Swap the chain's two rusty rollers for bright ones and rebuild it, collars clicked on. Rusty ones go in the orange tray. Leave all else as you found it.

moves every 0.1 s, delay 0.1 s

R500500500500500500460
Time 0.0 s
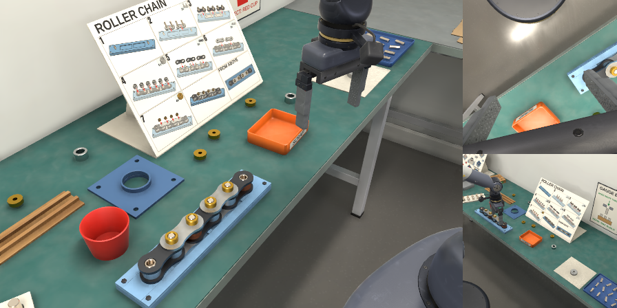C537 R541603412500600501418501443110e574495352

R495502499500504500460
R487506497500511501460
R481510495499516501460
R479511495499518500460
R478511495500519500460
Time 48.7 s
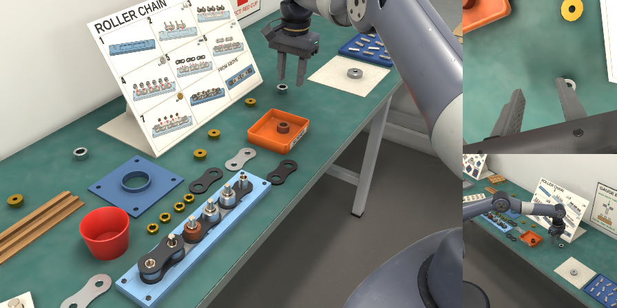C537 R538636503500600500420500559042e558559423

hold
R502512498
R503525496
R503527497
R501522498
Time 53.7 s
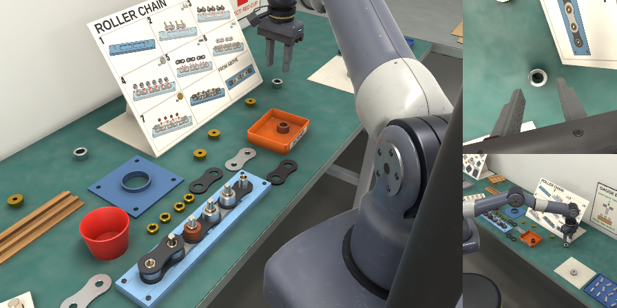C537 R532637522500600500425500567042e544558441

R502527497
R501521499
R500513499
R500505499
hold
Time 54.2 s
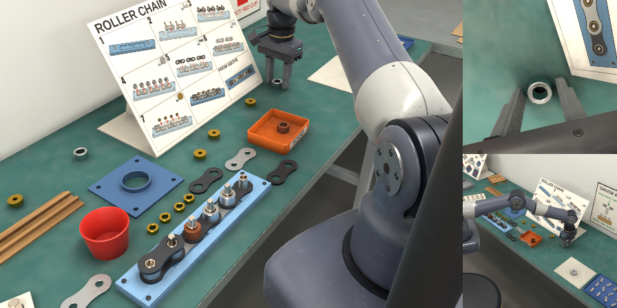C537 R532648521500600500425500567042e544562442

hold
R500499499500500500476
hold
hold
hold
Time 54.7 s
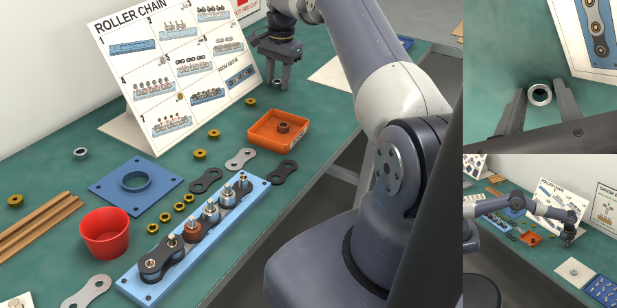C537 R532649521500600500425501567029e544562442

hold
hold
hold
R501494499
R500489499
R500482500
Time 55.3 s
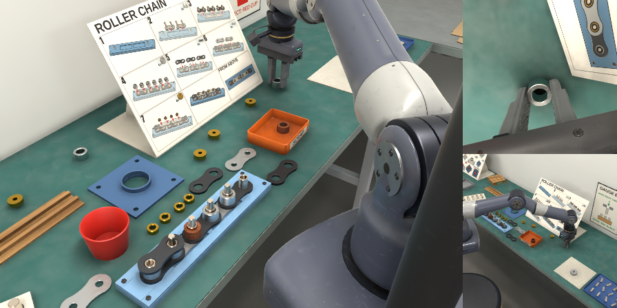C537 R532647521500600500425500567028e544561442

R500480500
R501486499
hold
R500499499
hold
R499498497
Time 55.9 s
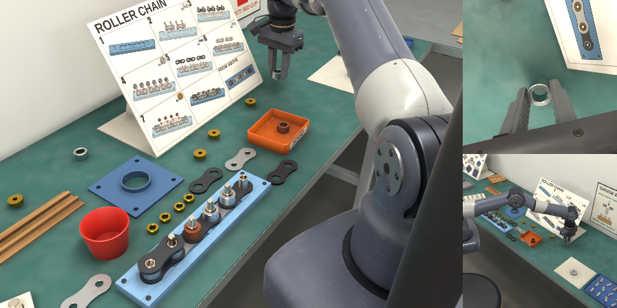C537 R532641521500600500425501567028e544558441

R497497486
R494495472
R491493458500499500500
R489492449
R488491445500499500500
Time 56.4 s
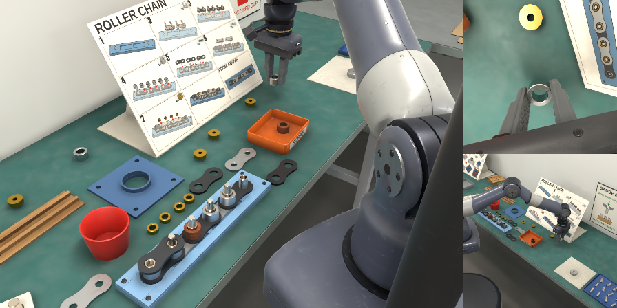C537 R528639505500600500425500566028e542539432

R489492445500498500500
R489492446499498500500
R488492446
R488492446499499500500
R489492446
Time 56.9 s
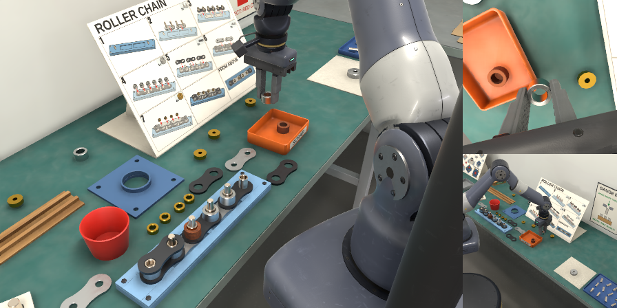C537 R520635475500600500423500564028e539519415

R489493447499499500500
R488493447499499500500
R488492447500498500500
R489492447
R489492447499499500500
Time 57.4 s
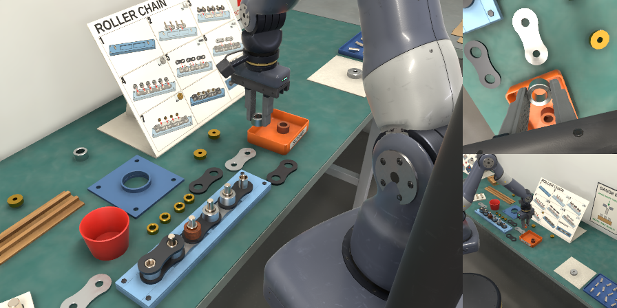C537 R513631446500600501421500561028e537507397

R489492447499499500500
R488493447499499500500
R489494449499499500500
R491497458
R493501469500499500500
